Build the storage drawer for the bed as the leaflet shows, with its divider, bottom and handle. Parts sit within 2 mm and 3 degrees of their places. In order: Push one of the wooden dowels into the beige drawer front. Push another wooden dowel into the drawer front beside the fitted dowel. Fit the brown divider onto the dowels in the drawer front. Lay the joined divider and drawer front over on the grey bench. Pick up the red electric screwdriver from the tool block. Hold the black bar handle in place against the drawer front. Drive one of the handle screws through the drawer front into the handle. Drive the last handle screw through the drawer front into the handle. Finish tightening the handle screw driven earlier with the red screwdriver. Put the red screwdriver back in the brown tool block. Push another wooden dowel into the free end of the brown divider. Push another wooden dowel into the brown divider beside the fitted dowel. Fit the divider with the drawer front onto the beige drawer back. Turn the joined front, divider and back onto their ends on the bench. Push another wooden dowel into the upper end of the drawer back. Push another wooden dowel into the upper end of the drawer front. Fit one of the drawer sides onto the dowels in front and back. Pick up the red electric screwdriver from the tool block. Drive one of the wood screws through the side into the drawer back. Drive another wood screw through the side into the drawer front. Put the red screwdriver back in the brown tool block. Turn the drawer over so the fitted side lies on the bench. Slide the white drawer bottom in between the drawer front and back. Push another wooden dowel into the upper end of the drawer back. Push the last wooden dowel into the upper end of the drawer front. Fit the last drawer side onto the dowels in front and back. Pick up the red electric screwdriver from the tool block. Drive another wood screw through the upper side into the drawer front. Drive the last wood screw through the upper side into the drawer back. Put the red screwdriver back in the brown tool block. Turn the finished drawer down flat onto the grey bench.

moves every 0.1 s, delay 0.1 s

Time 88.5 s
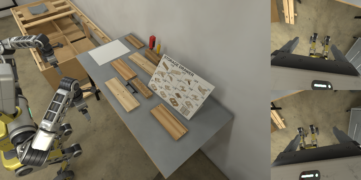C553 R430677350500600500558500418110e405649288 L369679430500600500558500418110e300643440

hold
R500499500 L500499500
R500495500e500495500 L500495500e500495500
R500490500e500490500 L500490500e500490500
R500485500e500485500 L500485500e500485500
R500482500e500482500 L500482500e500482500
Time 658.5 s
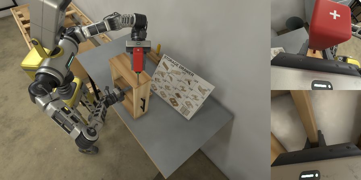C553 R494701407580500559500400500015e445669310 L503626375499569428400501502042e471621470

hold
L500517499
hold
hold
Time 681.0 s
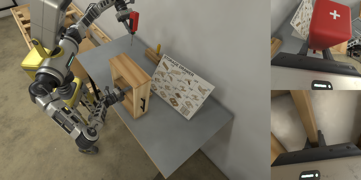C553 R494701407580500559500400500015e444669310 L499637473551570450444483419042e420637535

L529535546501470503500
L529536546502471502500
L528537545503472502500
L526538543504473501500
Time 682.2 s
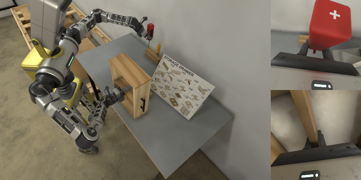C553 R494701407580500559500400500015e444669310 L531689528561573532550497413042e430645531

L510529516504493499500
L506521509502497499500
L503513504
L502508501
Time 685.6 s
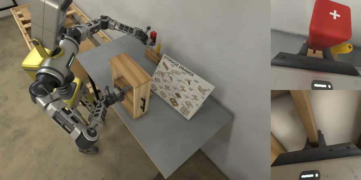C553 R494698407581503559503400501015e445666309 L538712541558570542559501419042e438653526

R507463500496502498500 L499520500
R513468498491504501500e512468503 L499512500
R519472497487506503500e515462507 L499507501500500500533
R522479495482506505500e515455510
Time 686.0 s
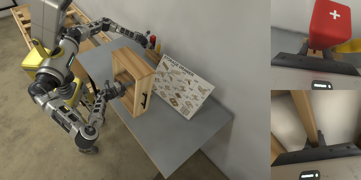C553 R498687406583514554508401513015e450652310 L538720541558570542559501419042e440655525

R521482494480506506500e514455513 L498500499
R518487492479505507500e510450516 L495497497
R515490492479504508500 L491491495
R510493491479502510500 L486483490499500500500
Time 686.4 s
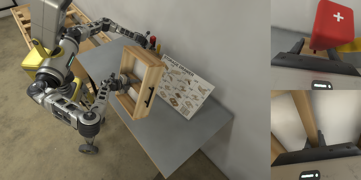C553 R506683404582543538526413543015e455630317 L538720540558570542558501419075e438654526

R505496491479501511500 L480476486498499500500
R500499492480499512500 L475472479493497501500
R496502493480498513500 L472470474487496503500
R490505496482497515500 L470467468480495506500
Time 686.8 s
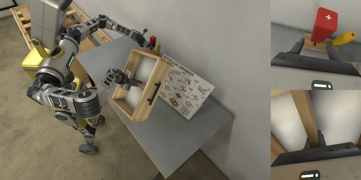C553 R507685401568571520543440568015e455614328 L529709533556573539561496421075e430649531

R485508498483495516500 L468465462474495507500
R480512501486494518500 L467464459472497508500
R477515504488493519500 L467463458472500509500
R473519510491491520500 L467462457473504508500
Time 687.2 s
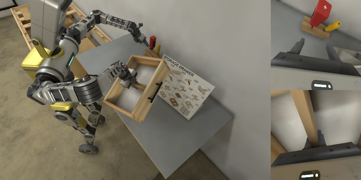C553 R501692400542590504550473582015e457612337 L516695517546588512566475430075e421643535

R470522515493490521500 L467462457475508507500
R468524518497490520500e511523519 L468462459478512506500
R470523519499491518500e509523516 L470464462481513505500
R478517515501494512500e507520513 L477472471486511504500
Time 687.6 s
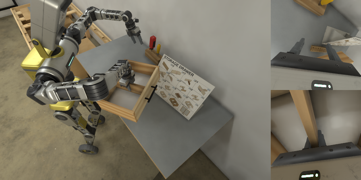C553 R488704407510600499541497591015e462623345 L502679500537590477561458433075e414641537

R486510510501497507500e504512509 L485481481491508503500
R494502504e501503503 L492491490495505502500
R497497501500500500500e500499502
Re500497501
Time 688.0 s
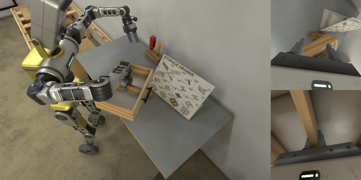C553 R483710410499600500538500593015e463627347 L497672493530588463556453432075e414640537

hold
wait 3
R499493500 L498499500
hold
hold
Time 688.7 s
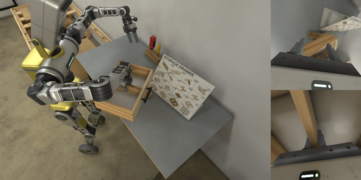C553 R483710410499600500538500593015e463627346 L497672493530588463556452432075e414640537

hold
B500500501
B500500511
B501500527
R499494502500499499500 B501500541
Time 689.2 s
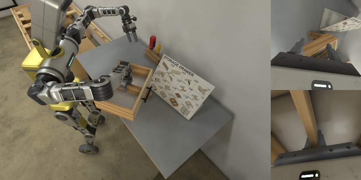C553 R483710412499600500536500593015e464627347 L495672495531588464557452433075e413640537

L498500502 B501500542
B501500529
L499499499 B501500511
R501494497 L501499497 B500500502
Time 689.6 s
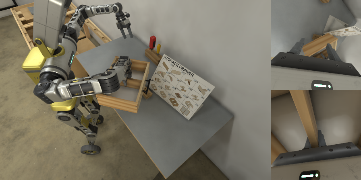C553 R482710423500600500525500597015e471627357 L486672507535588467564452440075e398640540

B500500501
B500500504
B500500506
B500500508
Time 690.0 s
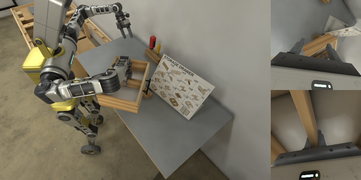C553 R482710423499600500524500597015e471627358 L485672507535588467564452440075e397640540

B500500510
B500500511
B501500512
B501500514
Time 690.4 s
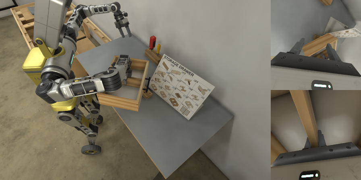C553 R482710427499600500521500598015e473627360 L482672510536588468566452442075e393640540

L499500500 B500500515
B500500516
B501500516
B501500517
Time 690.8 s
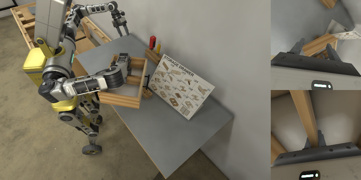C553 R481710431500600500517500599015e475627365 L477672515537588470569452445075e387640541

B500500517
B500500518
B501500518
B501500518
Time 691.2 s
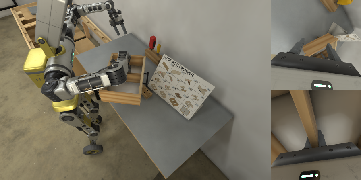C553 R480710436499600500511500599015e478627370 L472672520539588472572452449075e381640541

B501500517
B500500517
B500500517
B500500516
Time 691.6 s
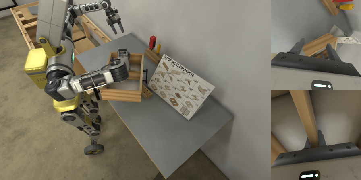C553 R479710441499600500507500600015e479627373 L467672524540588474574452452075e376640541

B501500515
B501500514
B501500513
B500500511
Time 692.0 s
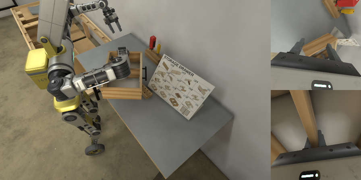C553 R478710445499600500502500600015e481627379 L462672528541588476576452456075e369640540

B500500510
B500500509
B500500507
B500500505
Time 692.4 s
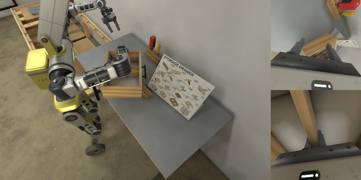C553 R477710448499600500499500600015e482627381 L459672530542588477577452458075e365640540

B500500504
hold
hold
hold
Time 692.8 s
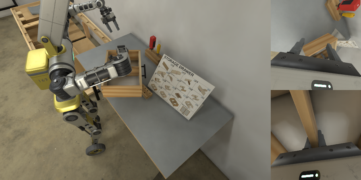C553 R476710449499600500499500600015e482627382 L458672530542588477578452459075e364640539

B500500501
B500500502
B500500503
B500500503
B501500504
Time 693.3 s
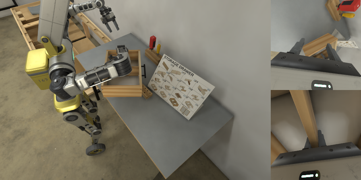C553 R476710449499600500498500600015e483627383 L457672531542588478578452459075e363640539

B501500504
B500500505
B500500505
B500500506
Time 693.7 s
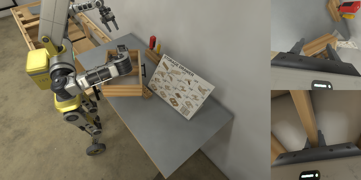C553 R476710451499600500497500600015e483627384 L455672532542588478578452460075e362640539

B500500506
B500500506
B500500507
B500500508
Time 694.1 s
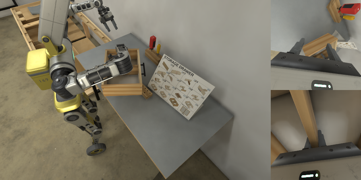C553 R475710452499600500495500600015e484627386 L453672533543588479579452462075e359640539

B500500508
B501500508
B501500508
B500500508
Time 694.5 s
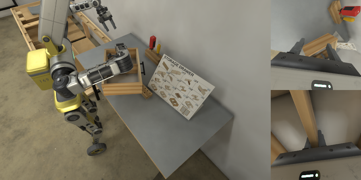C553 R474710455499600500492500600015e484627389 L450672535543588480580452464075e356640538

B500500509
B500500509
B500500509
B500500509
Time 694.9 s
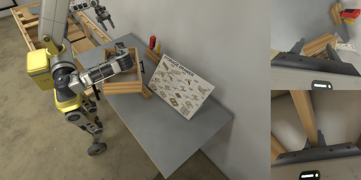C553 R473710457499600500490500599015e485627391 L447672537544588481581452466075e353640537

B501500509
B501500509
B500500509
B500500509
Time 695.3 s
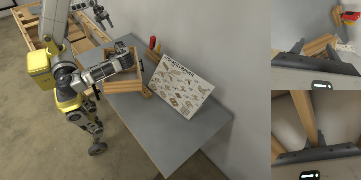C553 R472710459499600500487500599015e486627394 L444672538544588482582452468075e350640536

B500500509
B500500509
B500500508
B501500508
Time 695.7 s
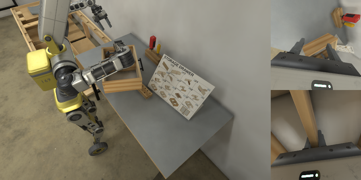C553 R470710462499600500484500599015e486627397 L440672540545588484583452470075e346640536

B501500508
B500500508
B500500507
B500500506
